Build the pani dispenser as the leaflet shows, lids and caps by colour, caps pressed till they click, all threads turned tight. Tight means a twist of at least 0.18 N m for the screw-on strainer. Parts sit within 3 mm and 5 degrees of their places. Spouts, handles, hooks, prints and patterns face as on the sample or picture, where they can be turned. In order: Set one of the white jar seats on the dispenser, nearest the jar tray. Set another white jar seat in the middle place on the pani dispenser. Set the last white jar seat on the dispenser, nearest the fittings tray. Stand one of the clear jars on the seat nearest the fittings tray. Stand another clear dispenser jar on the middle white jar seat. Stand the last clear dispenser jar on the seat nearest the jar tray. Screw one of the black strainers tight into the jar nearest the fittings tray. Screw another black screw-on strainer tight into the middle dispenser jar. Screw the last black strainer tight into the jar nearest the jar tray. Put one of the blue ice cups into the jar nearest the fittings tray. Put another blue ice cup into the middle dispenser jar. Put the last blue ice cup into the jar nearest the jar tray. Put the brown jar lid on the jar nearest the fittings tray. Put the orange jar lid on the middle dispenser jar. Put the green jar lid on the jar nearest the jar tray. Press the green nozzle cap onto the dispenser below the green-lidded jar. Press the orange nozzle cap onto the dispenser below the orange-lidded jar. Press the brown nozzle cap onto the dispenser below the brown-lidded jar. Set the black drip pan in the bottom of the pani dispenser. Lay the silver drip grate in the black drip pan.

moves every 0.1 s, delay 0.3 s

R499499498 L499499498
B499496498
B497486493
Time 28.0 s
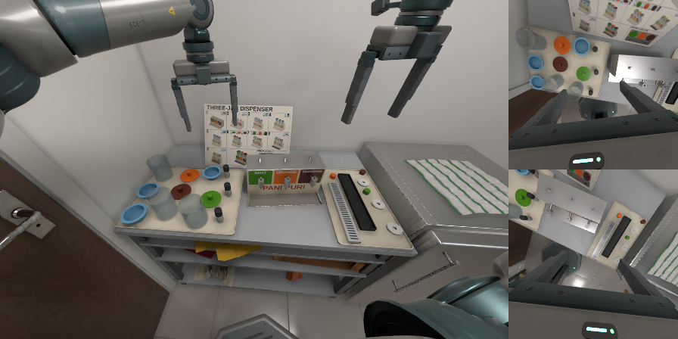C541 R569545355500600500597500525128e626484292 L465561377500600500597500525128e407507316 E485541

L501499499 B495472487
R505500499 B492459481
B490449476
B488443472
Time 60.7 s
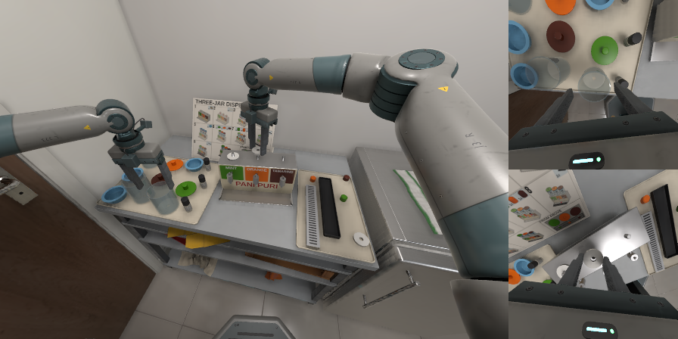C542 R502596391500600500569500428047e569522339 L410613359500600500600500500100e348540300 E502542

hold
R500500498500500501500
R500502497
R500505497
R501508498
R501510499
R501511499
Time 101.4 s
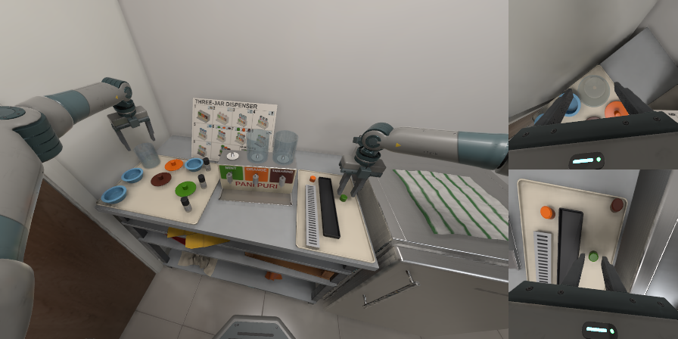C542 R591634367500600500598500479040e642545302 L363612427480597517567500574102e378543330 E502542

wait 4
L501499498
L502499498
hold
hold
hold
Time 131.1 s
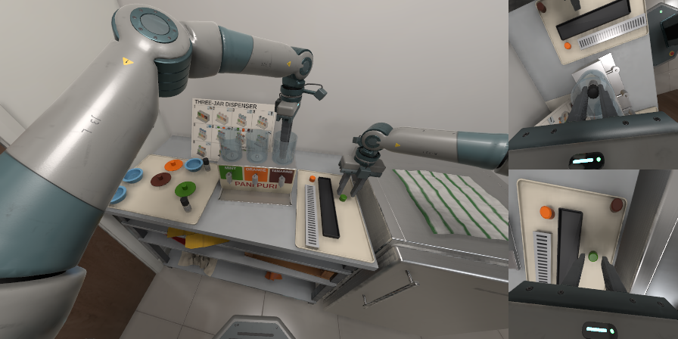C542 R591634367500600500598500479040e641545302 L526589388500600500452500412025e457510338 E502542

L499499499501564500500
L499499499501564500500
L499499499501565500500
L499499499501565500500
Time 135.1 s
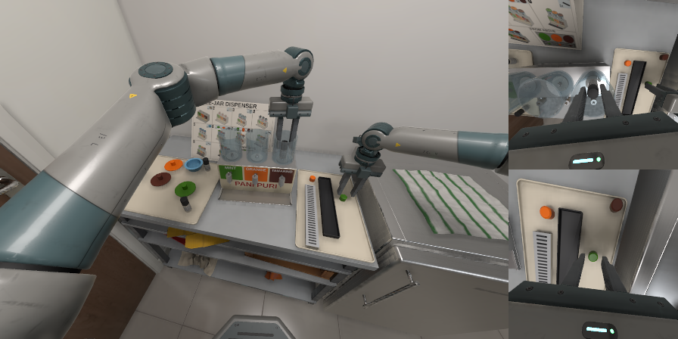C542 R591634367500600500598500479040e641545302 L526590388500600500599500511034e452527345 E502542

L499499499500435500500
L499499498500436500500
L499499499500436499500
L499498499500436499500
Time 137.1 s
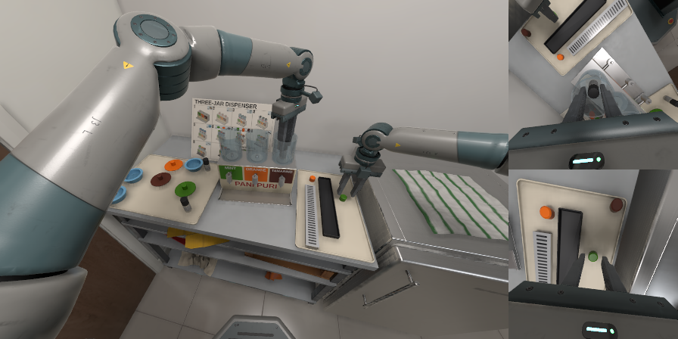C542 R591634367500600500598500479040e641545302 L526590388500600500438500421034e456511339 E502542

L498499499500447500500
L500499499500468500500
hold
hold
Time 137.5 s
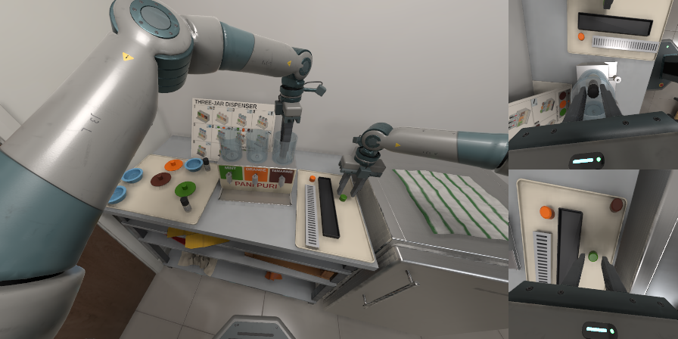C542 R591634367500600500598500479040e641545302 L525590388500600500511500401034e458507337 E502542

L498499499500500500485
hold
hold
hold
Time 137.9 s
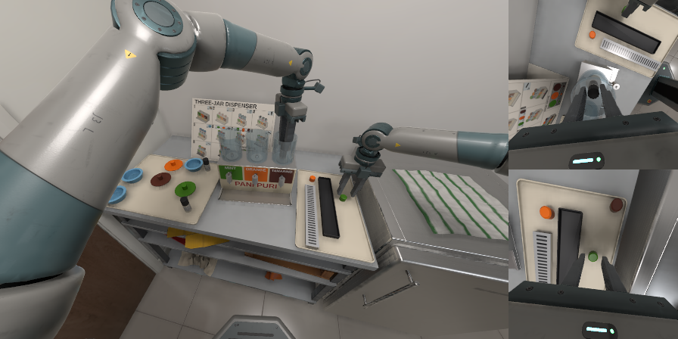C542 R591634367500600500598500479040e641545302 L526590388500600500530500405033e459506336 E502542

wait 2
L498499499500522500500
L498499499500544500500
L498499499500560500500
L498499499500563500500
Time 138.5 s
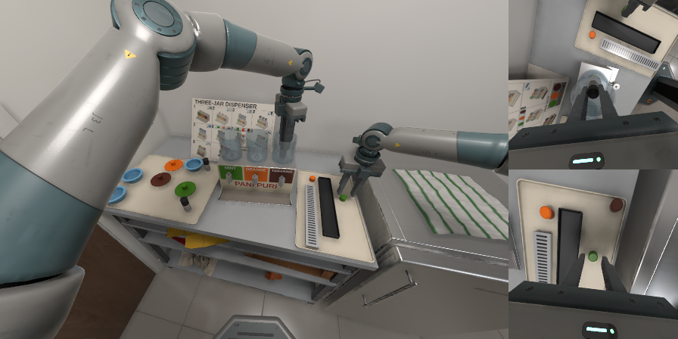C542 R591634367500600500598500479040e641545302 L526590388500600500529500404025e459506336 E502542

L498499499500564500500e498513506
L498499499501564500500
L499499499501564500500
L499499499501564500500
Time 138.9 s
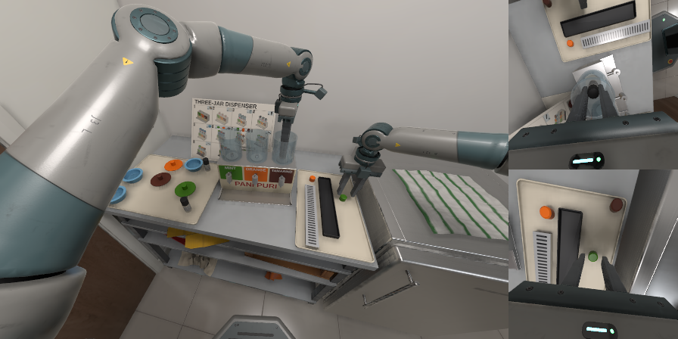C542 R591634367500600500598500479040e641545302 L526590388500600500461500408025e456510338 E502542

L499499499501564500500
L499499499501564500500
L499499500501565500500
L499499500501565500500
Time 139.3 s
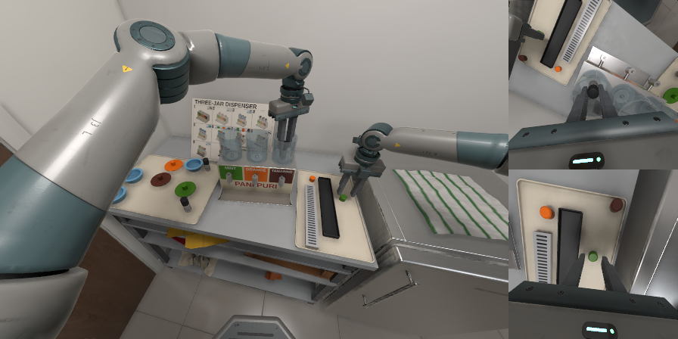C542 R591634367500600500598500479040e641545302 L526590388500600500407500463025e455513340 E502542

L499499500501564500500
L499499500501564500500
L499499499501564500500
L499499499501565499500
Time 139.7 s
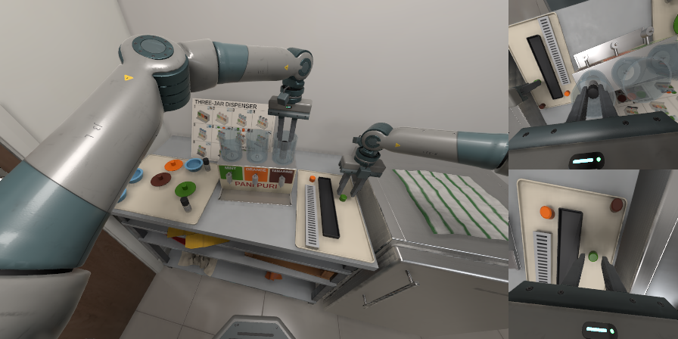C542 R591634367500600500598500479040e641545302 L526590388500600500408500540025e454518342 E502542

L499499499501565499500
L500499499501564500500e502508502
L500499499501564499500
L500499499501564499500
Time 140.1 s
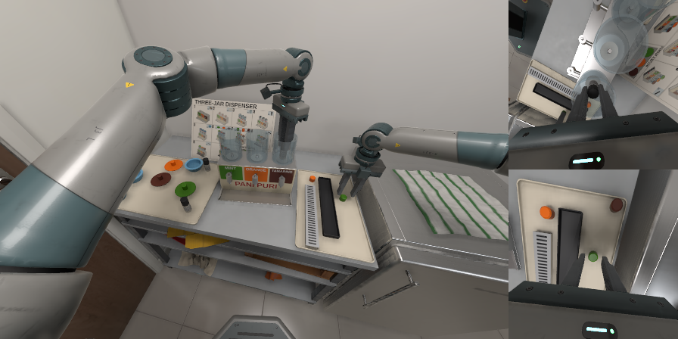C542 R591634367500600500598500479040e641545302 L525590388500600500463500593025e452521343 E502542

L500499499500565499500
L500499499500565499500
L500499499500564499500
L500499498500564499500
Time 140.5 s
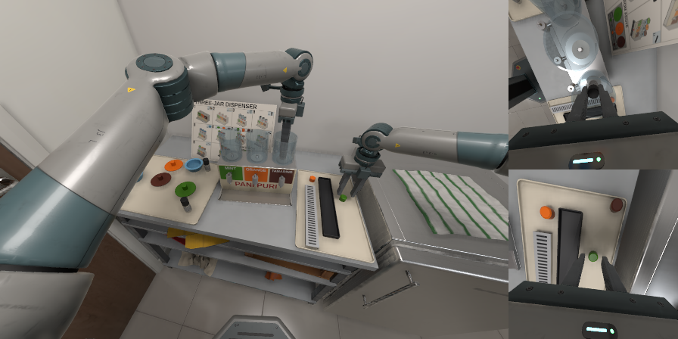C542 R591634367500600500598500479040e641545302 L525590388500600500539500592025e452524344 E502542

L499499498500564499500
L499499498500565499500
L499499498500565500500
L499499498500564500500
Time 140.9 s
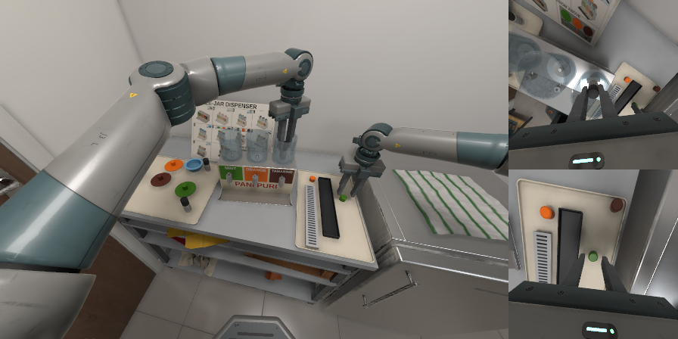C542 R591634367500600500598500479040e641545302 L526590388500600500593500538025e452527344 E502542

L499499498500564500500e503505500
L499499498500561500500
L499499498500543500500
hold
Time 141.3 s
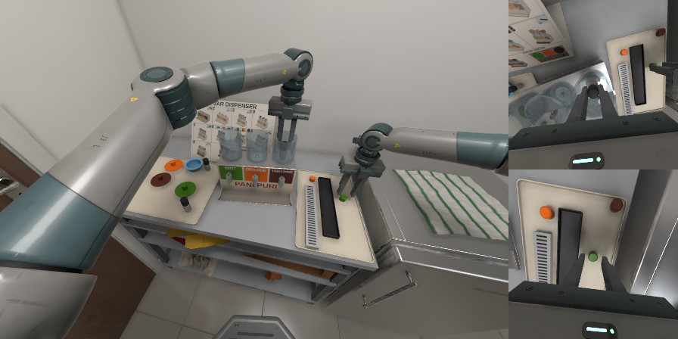C542 R591634367500600500598500479040e641545302 L526590388500600500592500461025e452529345 E502542

hold
L499499498500501500500
hold
L499499498500500500510
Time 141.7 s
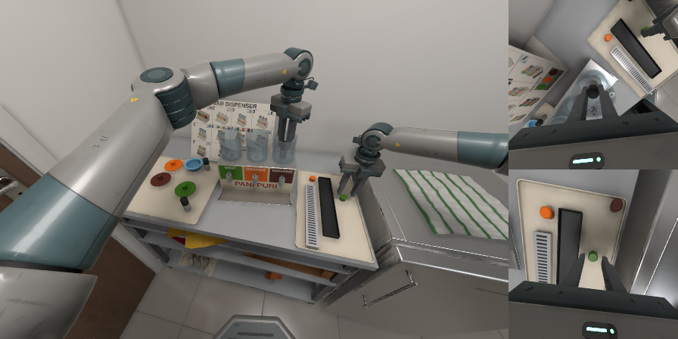C542 R591634367500600500598500479040e641544301 L526590388500600500564500423025e451530345 E502542

L499499498500500500509
hold
hold
L498499500500496500500
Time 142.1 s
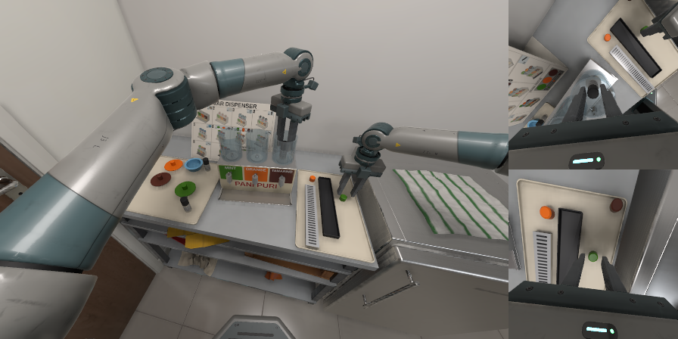C542 R591634367500600500598500479040e641544302 L526590388500600500564500423035e452530345 E502542

L498499499500478500500
L499498499500457499500
L499498499500443499500
L499499499500437500500
L498499499500436500500
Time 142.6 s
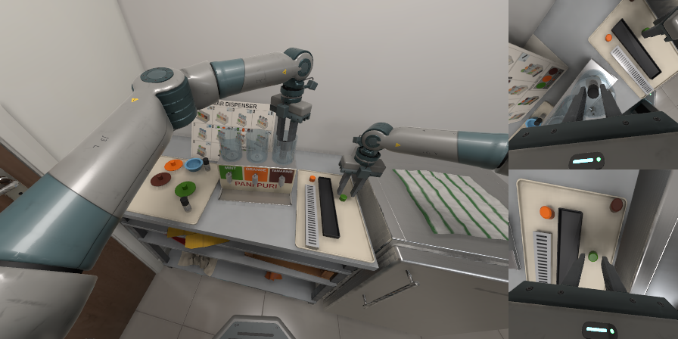C542 R591634367500600500598500479040e641544302 L526590388500600500569500428034e452530345 E502542

L499499498500436500500
L499499498500436499500e503494499
L499499499500436499500
L498499499500435499500
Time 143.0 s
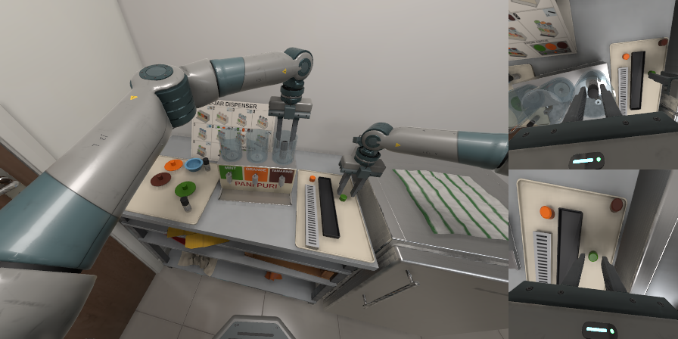C542 R591634367500600500598500479040e641545302 L526590388500600500600500492034e452528345 E502542

L499499499500435500500
L499499499500435500500
L499499499500436500500
L499499498500436499500
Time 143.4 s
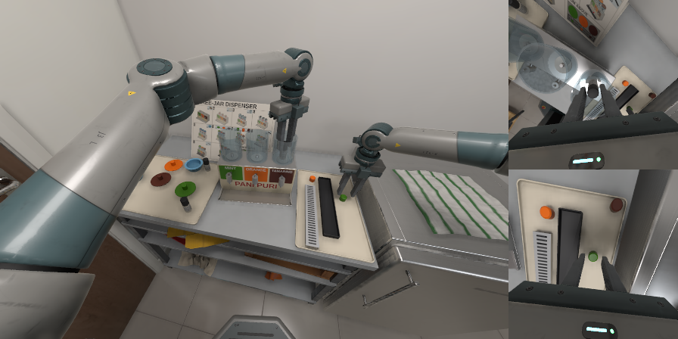C542 R591634367500600500598500479040e641545302 L526590388500600500576500565034e452526344 E502542

L499499498500436499500e504492497
L499498499500436499500
L499498499500436500500
L499498499500436500500
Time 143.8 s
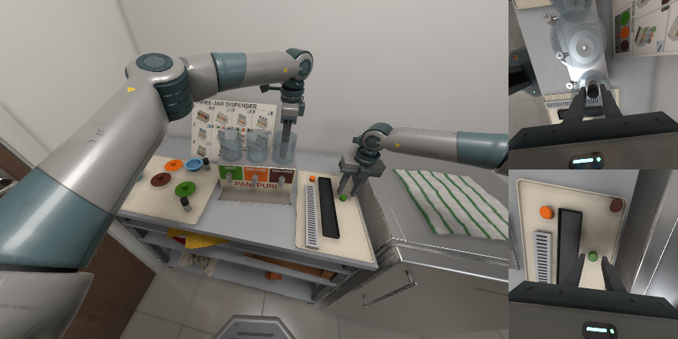C542 R591634367500600500598500479040e641545302 L526590388500600500508500600034e452524344 E502542

L499499499500436500500
L498499499500435500500
L498499499500435499500
L499499499500436499500
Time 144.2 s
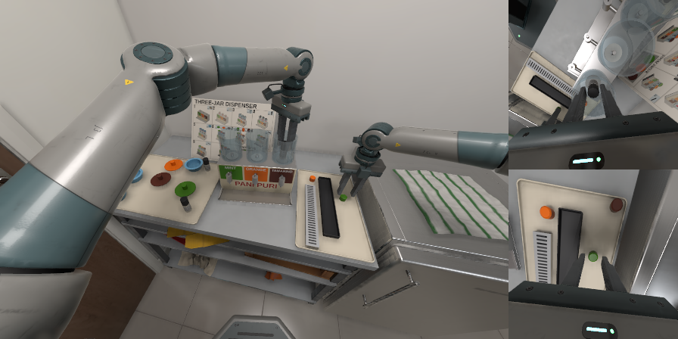C542 R591634367500600500598500479040e641544302 L526590388500600500435500576034e453520342 E502542

L498499498500436500500
L499499499500436500500e509490495
L499499499500435500500
L499499499500436500500
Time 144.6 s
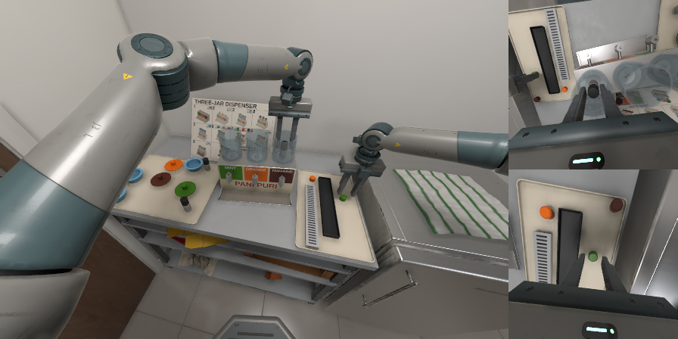C542 R591634367500600500598500479040e641544302 L526590388500600500400500508034e453517341 E502542

L499499498500436500500
L499498499500436500500
L499499498500436500500
L498498499500436500500
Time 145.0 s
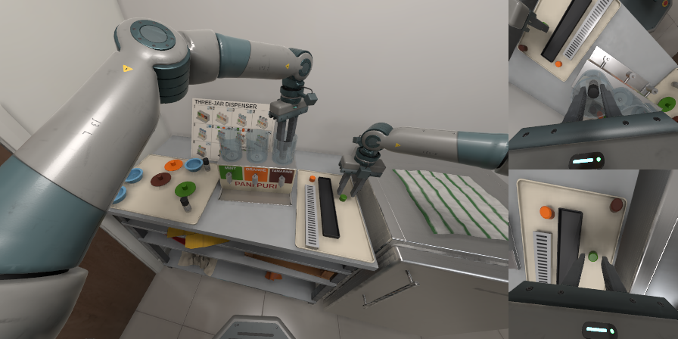C542 R591634367500600500598500479040e641545302 L526590388500600500424500435034e455512339 E502542

L499499498500439499500
L499499499500457499500
L499499499500478500500
hold
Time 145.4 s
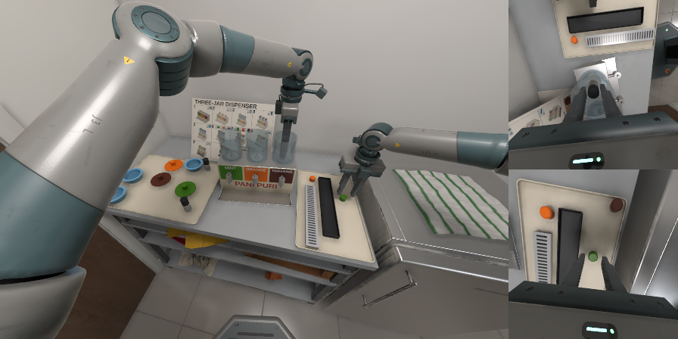C542 R591634367500600500598500479040e641545302 L526590388500600500492500400034e458508337 E502542

L498499499500499500485
hold
hold
hold
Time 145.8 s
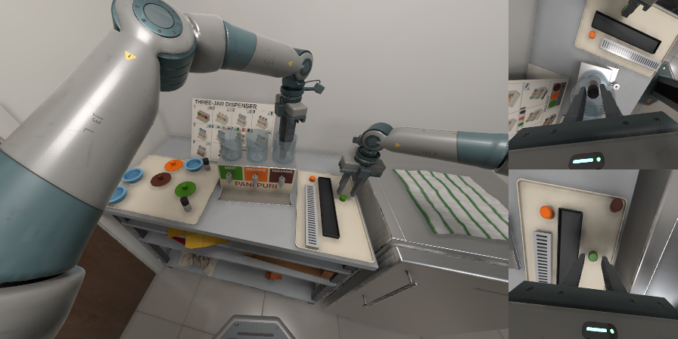C542 R591634367500600500598500479040e641545302 L526590388500600500530500405034e459507336 E502542

hold
hold
L498499499500522500500
L498499499500544500500
L498499499500560500500
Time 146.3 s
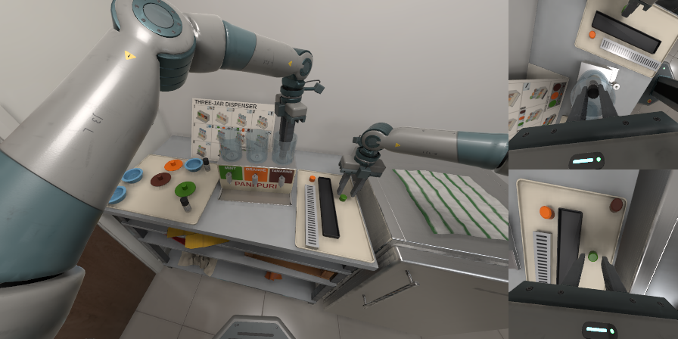C542 R591634367500600500598500479040e641545302 L526590388500600500530500404025e459506336 E502542

L498499499500563500500
L498499499500564500500
L498499499500564500500
L498499499500564500500e499513505
